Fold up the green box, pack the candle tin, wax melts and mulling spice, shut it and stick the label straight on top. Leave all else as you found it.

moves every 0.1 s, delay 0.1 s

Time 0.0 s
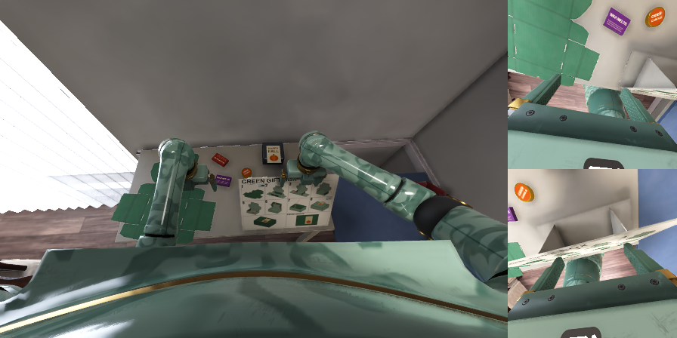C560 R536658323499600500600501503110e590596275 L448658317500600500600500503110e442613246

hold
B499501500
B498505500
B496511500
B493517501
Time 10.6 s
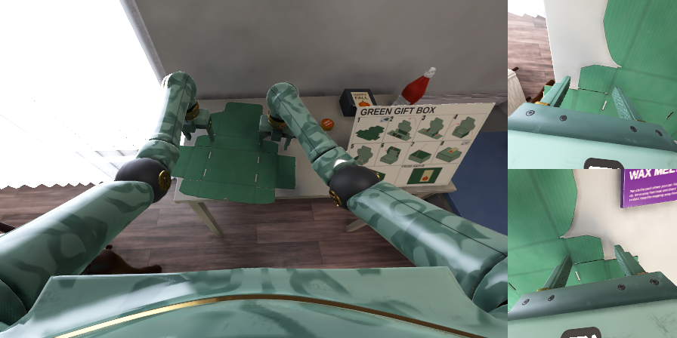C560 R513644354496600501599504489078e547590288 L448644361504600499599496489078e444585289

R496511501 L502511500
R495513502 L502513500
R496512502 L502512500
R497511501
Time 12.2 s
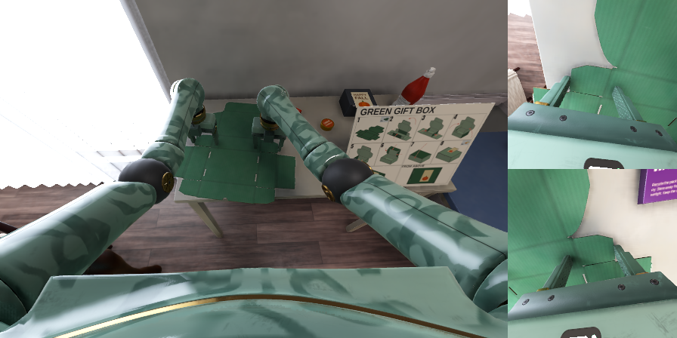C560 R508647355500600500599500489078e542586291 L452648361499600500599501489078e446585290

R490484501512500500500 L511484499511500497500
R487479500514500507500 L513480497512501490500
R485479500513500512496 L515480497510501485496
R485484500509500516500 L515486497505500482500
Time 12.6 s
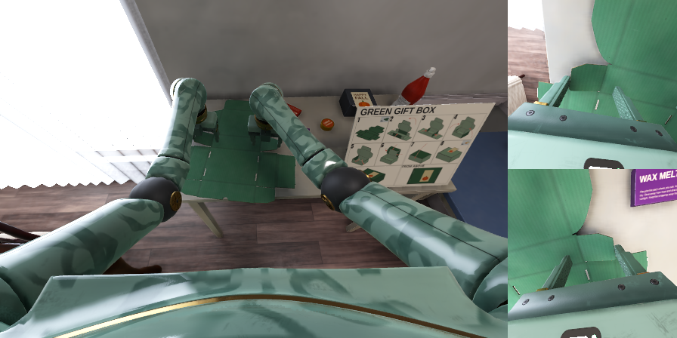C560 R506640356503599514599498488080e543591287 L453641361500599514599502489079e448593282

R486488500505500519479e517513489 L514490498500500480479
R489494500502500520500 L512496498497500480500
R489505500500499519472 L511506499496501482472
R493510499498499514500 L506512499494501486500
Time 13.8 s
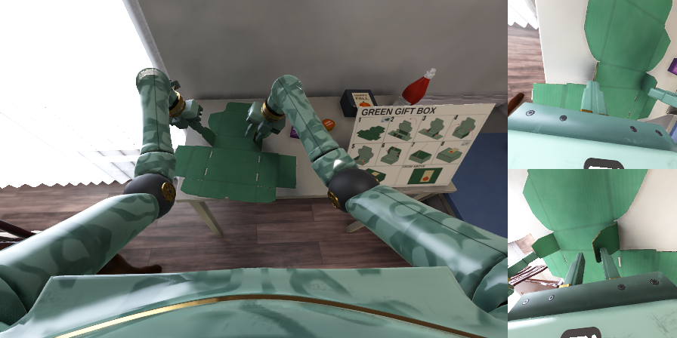C560 R493636357455589505589545490030e547591288 L452633362534593513594467489000e446591285

R490517502 L511517497498501499511
R495511502 L516516497495502501500
L521514496492502501505
R499504502 L524513496490503498500
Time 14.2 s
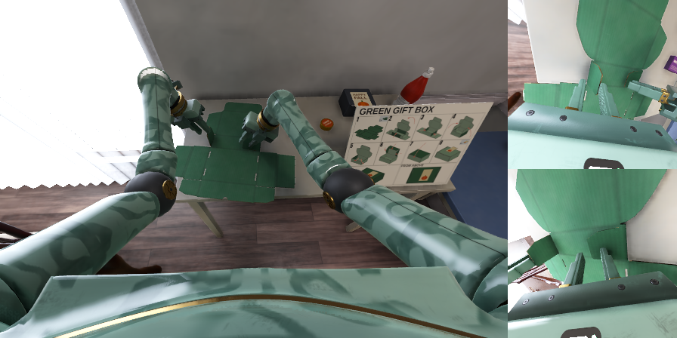C560 R487642357449586506585551490030e544590288 L456633362536593510593465489025e447590286

R500504502 L525510496490504493500
L526513496493503490500
L525516497496501489500
L519519498498500493500
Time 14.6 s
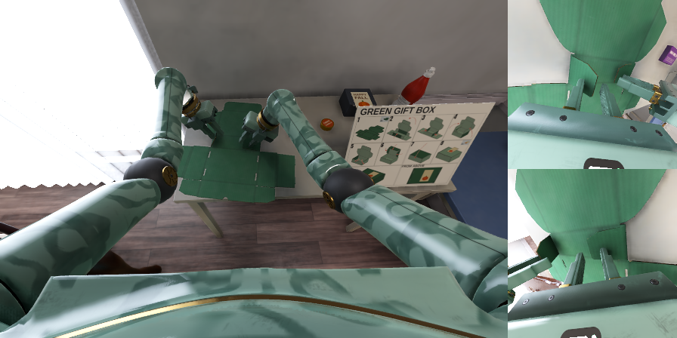C560 R488642357449586506585551490030e544590287 L467637359545589495589455490029e448584290

L511518499500500497500
L505511499
hold
hold
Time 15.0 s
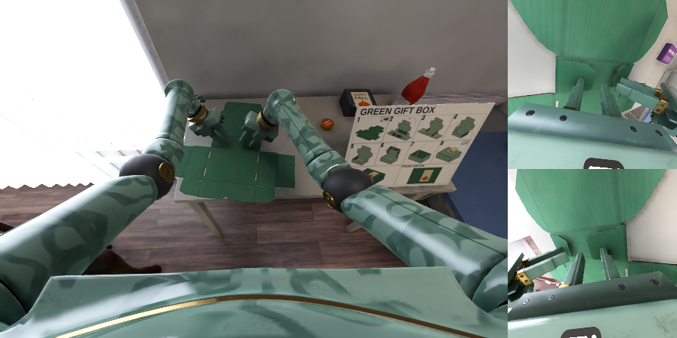C560 R488642357449586506585551490030e544590288 L472643359551586494585449490029e446583291

R502496500500500496500 L498496500500500504500
R506489498499500492500 L494489499501500508500
R510485495499500488500 L489485498502500513500
R512487491498500484500 L487486494502500517500
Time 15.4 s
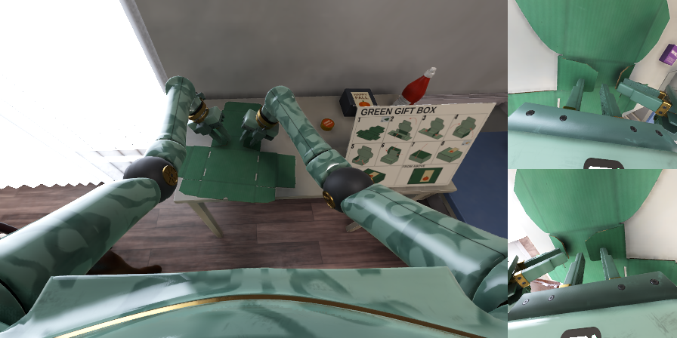C560 R489640356455589505588546490030e544590287 L471641358545589495588454490029e449585289

R512491486497500482500 L485491488502500518500
R511494480498500482507 L484495482501500518507e507517482
R510498471498500485500 L482499474501500516500e500523476
R511501463498500487515 L480502466501500512515e501526469
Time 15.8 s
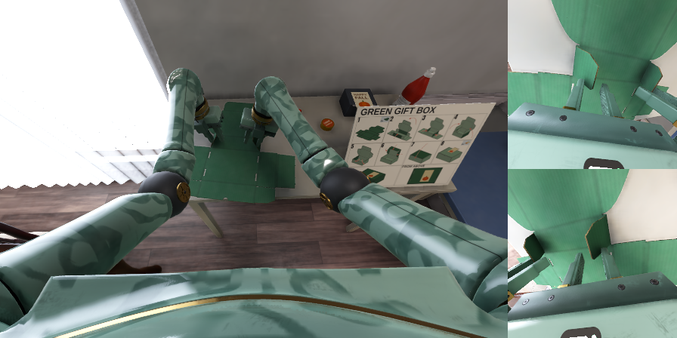C560 R494636351479598503597521489037e542590286 L465636354521598498597479489037e453590283

R513505456499499491500 L478505459501500508500e505527464
R514508451499499495515 L475507455500500505515e502526461
R515509449499499497500 L474508454499499503500e492525461
R514508451499499497509 L474509455499499503509e485522461
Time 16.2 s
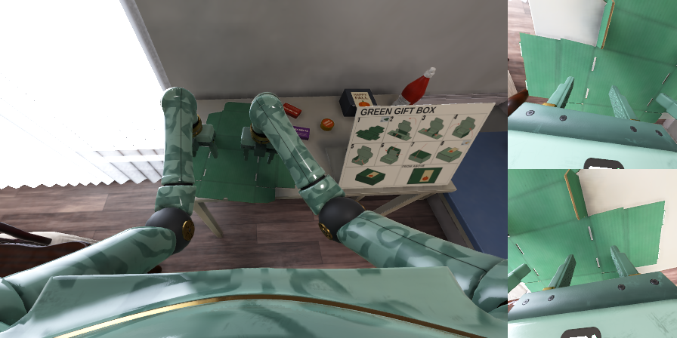C560 R500637333492600502599508489067e543601273 L455638337507600500599493489067e454602267

R511509458499500497500 L478509461e485518466
R508509467 L484508470499500502500e486513473
R505506481 L492506484e479508485
R502502493499500499500 L498502495500500500500e468504496
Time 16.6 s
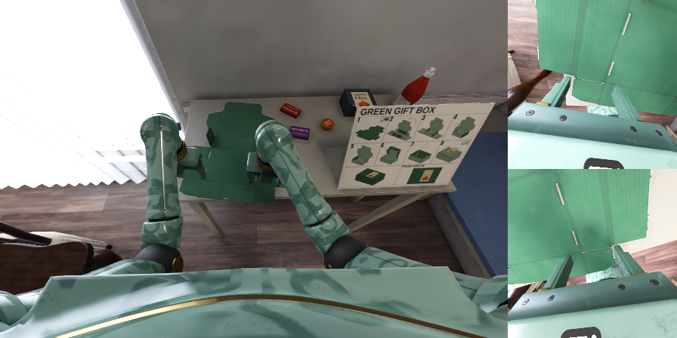C560 R505641315495600502599505489076e545610257 L446642320504600500599496490076e448610253

Le460501502
Le456498505
L500500500e453494508
Le451489510
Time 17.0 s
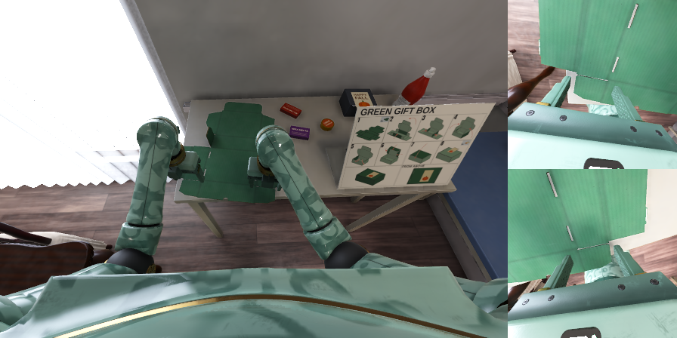C560 R505641313496600501599504489076e545610255 L445642319504600500599496490076e432611252

Le452484512
Le455481514
L500499500e458478516
Le462475517
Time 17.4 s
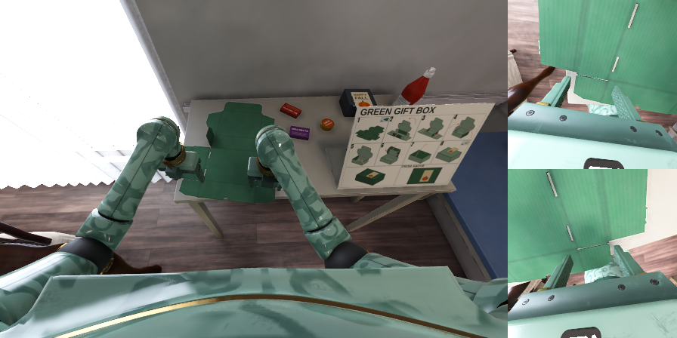C560 R505641313496600501599504489076e545610255 L445642319503600500599497490076e411605257

Le467472518
Le471471518
Re504499503 Le476472517
R500500501e516498512 Le486481511
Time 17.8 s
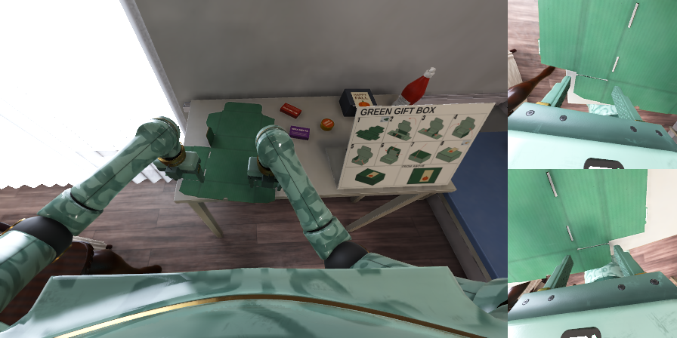C560 R505641313496600501599504489076e545610255 L445642319503600500599497490076e397593264

Re529496522
Re536492527
Re536487529
Re534483531
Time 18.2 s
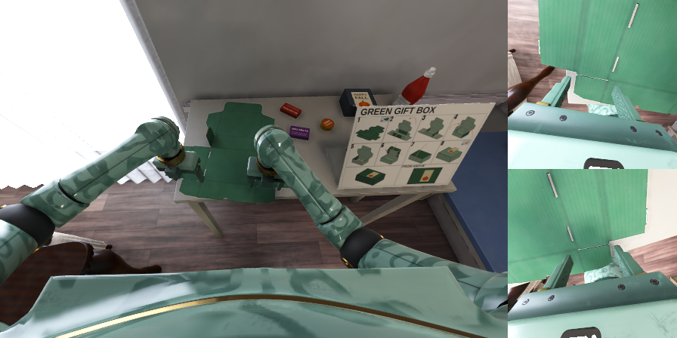C560 R505641313496600501599504489076e556608263 L445642319504600500599496490076e393589267

Re531480531
R500499500e527477531
R500499500e523475528 L500500499
R500504497e515484516 L500505496
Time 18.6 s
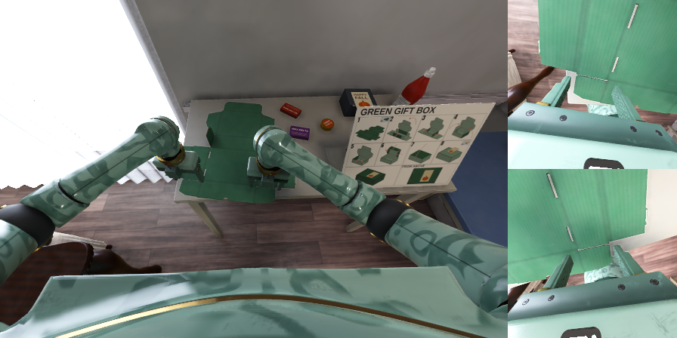C560 R505641313496600501599504490076e569600277 L445642319504600500599496490076e393589267

R500510493 L501511493
R498514492 L502514492
R498514494 L503513494
R496508496 L505508496
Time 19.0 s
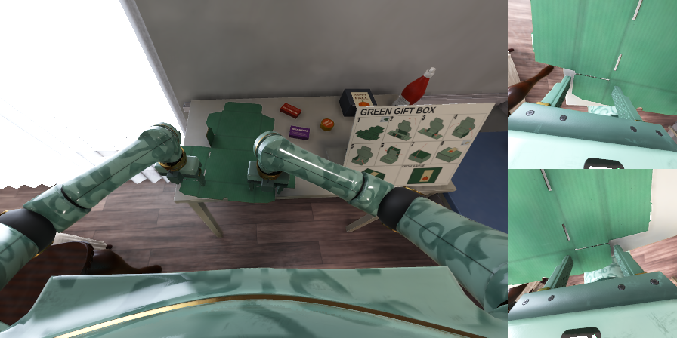C560 R505646311496600501599504489076e572597280 L446646317504600500599496490076e393590265

R494503499 L507502498
R492503499 L508500498500500503503
R490503499499500500503 L508498498500500508500
R490501500499500497500 L509492498495501506500e510494519
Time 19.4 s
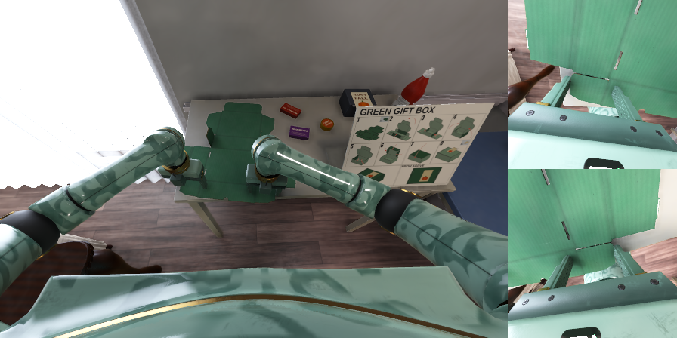C560 R504647311497600501599503490076e571598279 L447648316500600500600500490076e395591266

R491499500499500493500e483493513 L511486498488501500500e508488524
R489493500494500495500e485489516 L513481498486500493497
R488486500489500502500 L516480498486500488495
R486479500488500509500 L517482497489501483500
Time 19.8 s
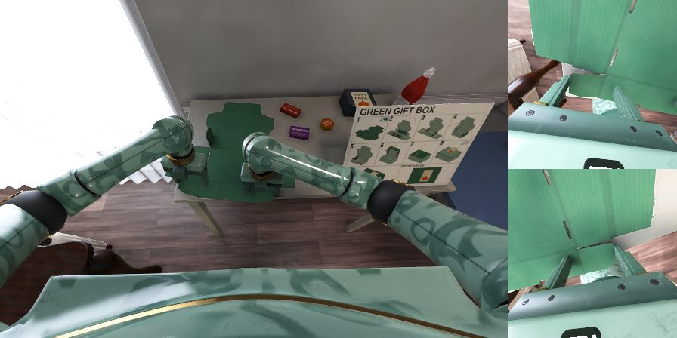C560 R503646311505600496599494489080e567594284 L448642316495599488599503490081e397587274

R483477500489500515496 L518486496494501480478
R483481500493499518500 L514493497497501480500
R484487501498499520477 L514502497498501480471
R488494500501500520500 L509508497500501483500
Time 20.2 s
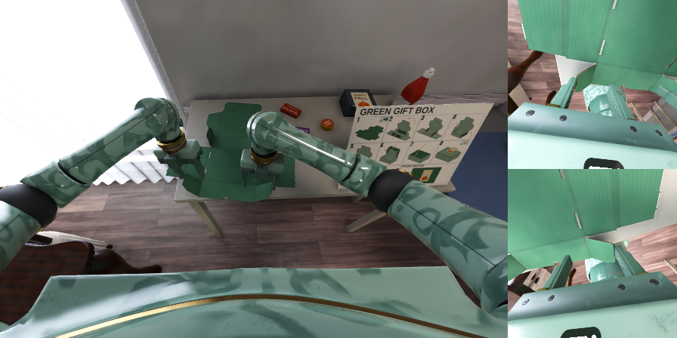C560 R499636312491598482599507490078e568591288 L451634317515597479598482491058e394584275

R495496500503500518474 L501506499502500489500
R500497498504501512500 L499502499502499495500
R503501499505502506500e508511482 L499500499501499498470
R498502501507502503500 L495501501
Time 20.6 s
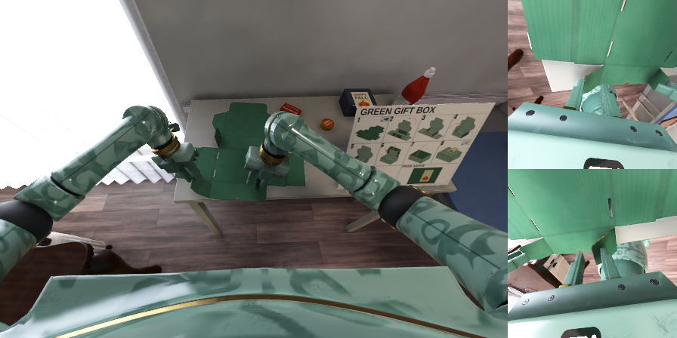C560 R496634311468593485595531490030e574596280 L452636315531593480594467491029e392587268

R489500501509503501500 L490503501
R482500501510503504500 L491503500
R478502502510503509500 L496501500e501503497
R477508502507503512500
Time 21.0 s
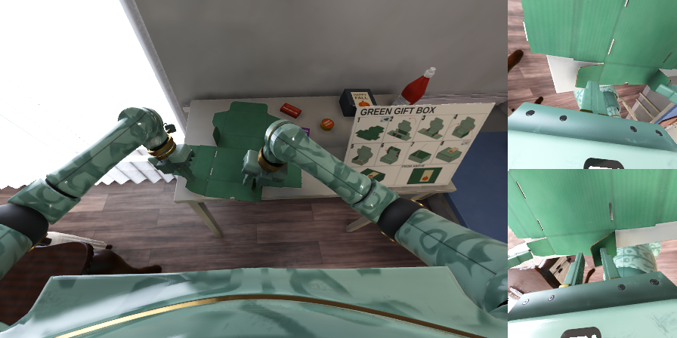C560 R493635311463593498592537490030e573601274 L450637315532593481594466491000e391587266

R477515502504501512500 L500500500500500500512
R482518502502500507500
R489518501 L501499500500500500514
R495512499 L508497499503499500500
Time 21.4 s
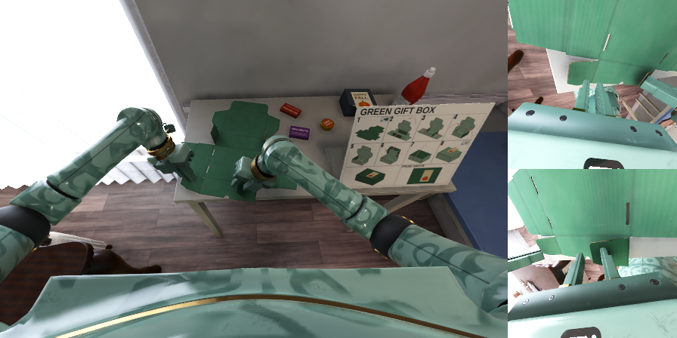C560 R483640313450586505586551491030e569605267 L449637316532593481594466491012e391588266

L516496498507498499507
R498505499 L523497497508497495500
L527499497508496490500
L527506497505497487500
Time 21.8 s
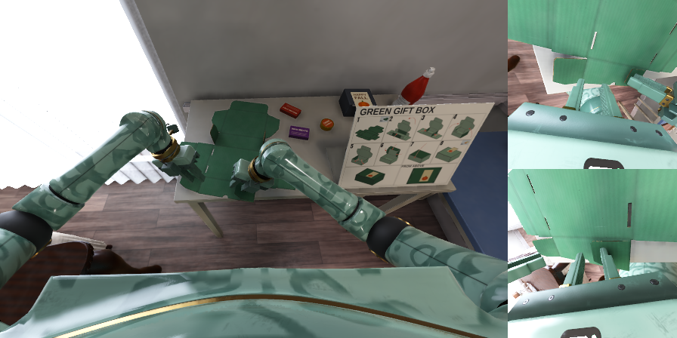C560 R482642313449586506586551492030e568606267 L455636315535593489593464491030e392590264

L525514497502499487500
L519519498500500491500
L512519499
L505512499
